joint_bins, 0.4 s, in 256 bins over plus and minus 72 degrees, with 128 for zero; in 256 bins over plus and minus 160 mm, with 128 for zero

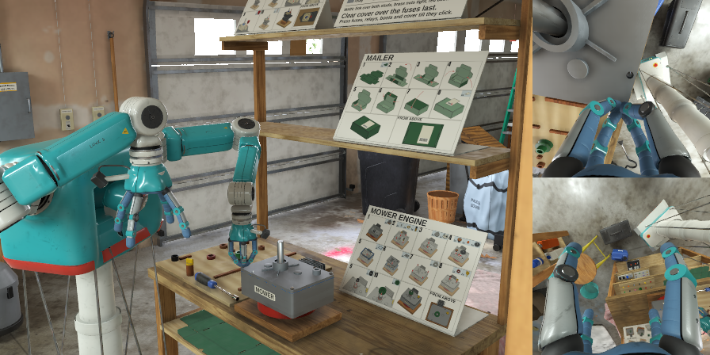R joints 73 75 -39 111 107 -113 -33, 387 -326 444, 1 1 -100, 0 100 1, 126, tips 0 -73 123, 72 0 123, 0 72 123, -72 0 123. L joints 80 64 -101 125 77 -63 -165, 347 246 159, 0 0 -100, 44 -90 0, 0, tips 0 5 121, 8 0 122, 0 -7 121, -8 0 122. Torso joints 638. Base. Camera 906 -1187 751, -31 93 -21, 95 32 -2

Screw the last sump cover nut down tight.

128 128 128 128 128 128 128 255 128 128 128 128 128 128 128 128 128 128 128 128 128 128 128 128 129 128 127 8 128 142 132 143 128 134 128 113 134 114 128 134 128 128 128 128
